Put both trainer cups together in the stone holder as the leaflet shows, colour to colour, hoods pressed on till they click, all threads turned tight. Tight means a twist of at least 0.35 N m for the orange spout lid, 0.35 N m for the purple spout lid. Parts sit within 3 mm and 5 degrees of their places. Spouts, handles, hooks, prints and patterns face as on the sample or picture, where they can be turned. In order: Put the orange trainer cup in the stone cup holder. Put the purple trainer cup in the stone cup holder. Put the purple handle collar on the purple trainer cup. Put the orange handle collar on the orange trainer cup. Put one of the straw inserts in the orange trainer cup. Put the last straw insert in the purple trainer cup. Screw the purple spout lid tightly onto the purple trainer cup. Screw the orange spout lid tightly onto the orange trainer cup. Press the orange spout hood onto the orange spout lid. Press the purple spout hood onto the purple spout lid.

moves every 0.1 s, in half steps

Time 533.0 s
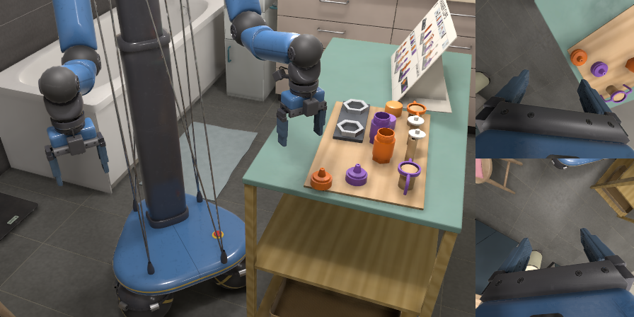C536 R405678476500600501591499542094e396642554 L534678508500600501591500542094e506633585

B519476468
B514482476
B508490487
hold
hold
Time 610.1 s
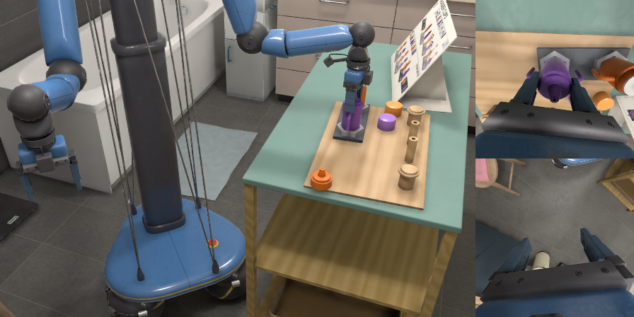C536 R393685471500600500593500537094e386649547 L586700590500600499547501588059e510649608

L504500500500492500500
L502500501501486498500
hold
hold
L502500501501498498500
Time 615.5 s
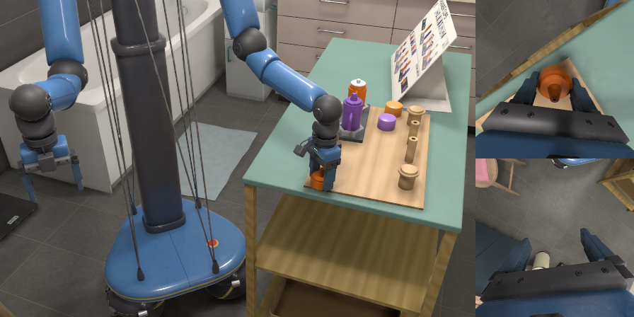C536 R393685471500600500593500537094e386649547 L555724525500600500459500591060e506646586

L500470500500494500500
L503446508500486500500
L508420518500476500500
L514408534500472500500
L521412550502470501500
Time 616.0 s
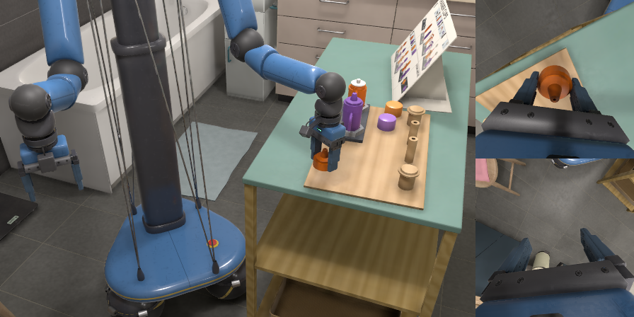C536 R393685471500600500593500537094e386649547 L556709528500600499447501585060e504648590

L527422565502468501500
L533434576502468501500
L537446584502468501500
L539456590502468501500
L542464593500470500500
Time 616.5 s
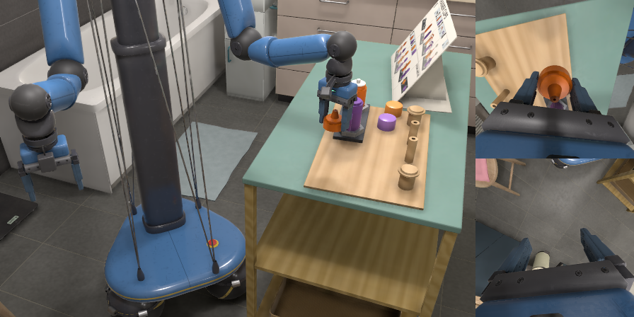C536 R393685471500600500593500537094e386649547 L564690547500600500424500565060e504650598

L542472593499470497500
L542478593498468495500
L544482594497468492500
L543484596499470493500
L543486596500470496500
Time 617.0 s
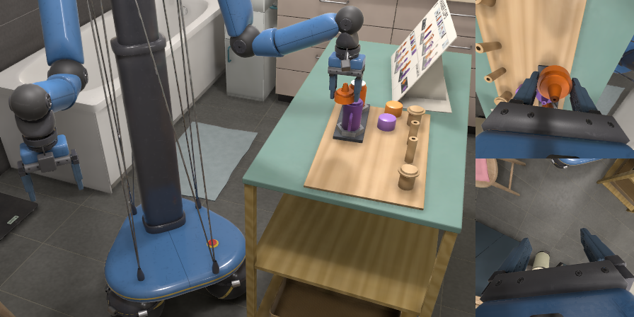C536 R393685471500600500593500537094e386649547 L576684573504600497409505540060e504651606

L543488596501470498500
L545488596500470496500
L545488596500470494500
L542488597502470496500
L540494597501470503500
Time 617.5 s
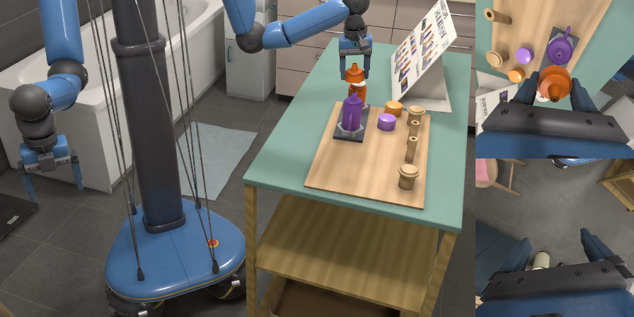C536 R393685471500600500593500537094e386649547 L589680603509600499401509509060e509650612

L541504595500470506500
L537520584501470509500
L528542570502472512500
L518552546501478509500
L509548521501486503500
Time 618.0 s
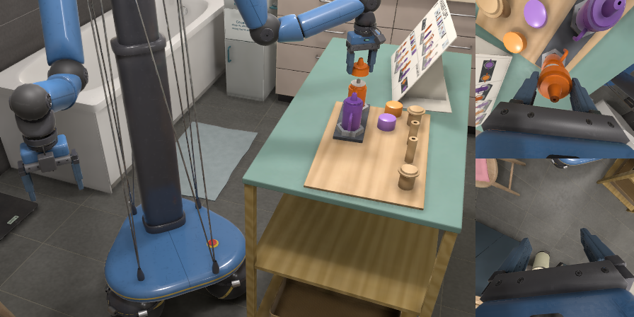C536 R393685471500600500593500537094e386649547 L597688624500600500402500483060e519646617

L502534505500492500500
L498514499
L498502499
hold
hold
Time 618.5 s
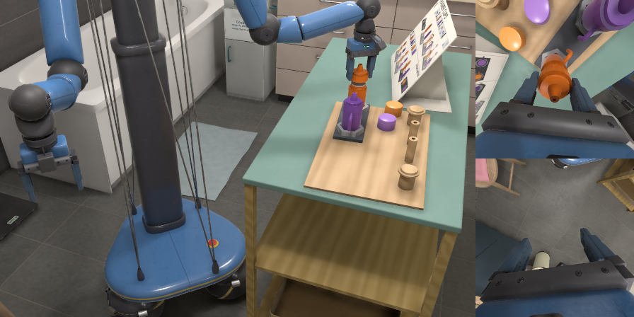C536 R393685471500600500593500537094e386649547 L597692624500600500402500479060e519646618

L502506501
L503512499
L501516498
L498522499
L497524501
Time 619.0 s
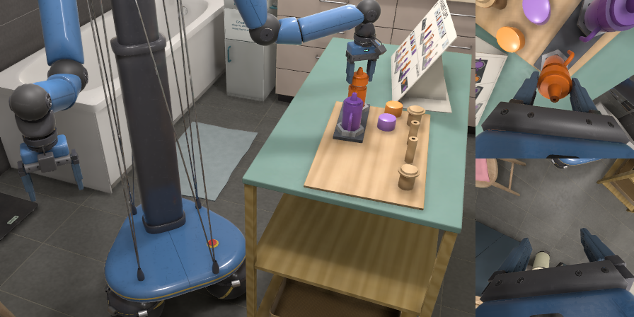C536 R393685471500600500593500537094e386649547 L598695624500600500402500479060e518646618

L500520500
L500512500
hold
hold
hold
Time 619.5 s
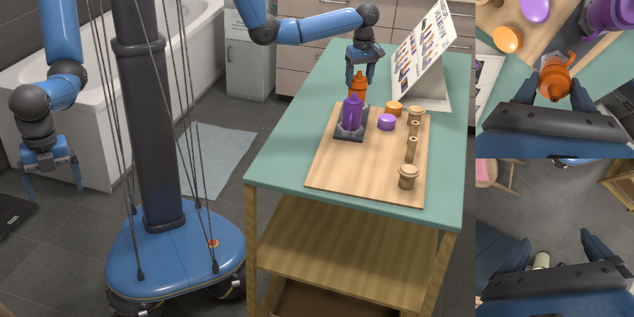C536 R393685471500600500593500537094e386649547 L598698624500600500402500479060e518647618

L500506500500524500500
L500506500500552500500
L500506500500580500500
L500506500500600500500
L500506500500608500500
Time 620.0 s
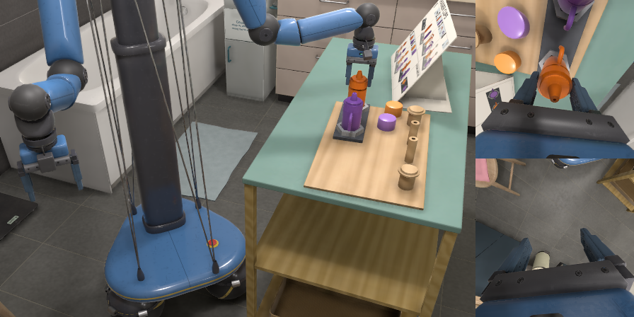C536 R393685471500600500593500537094e386649547 L597698624500600500406500534060e518647618

L502504501500610500500
L502504501500610500500
L500504500500610500500
L500504500500610500500
L500504500500610500500
